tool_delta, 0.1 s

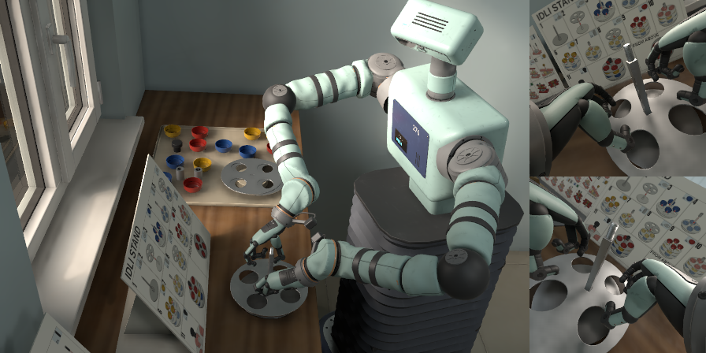R 49 1013 1045, 6 95 -32, -97 -2 -26, 26, tips 13 12 90, 13 66 91, 5 36 62. L 71 1014 960, -11 93 35, 97 2 26, 27, tips 14 -12 90, 13 -66 91, 5 -36 62. Base. Camera 1070, 3 58 81, 100 -5 0

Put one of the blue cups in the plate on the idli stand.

R500500500500500500501t501499504i500503505m500500504 L500501500500500500501t500500500i500500500m500500500 B500500500
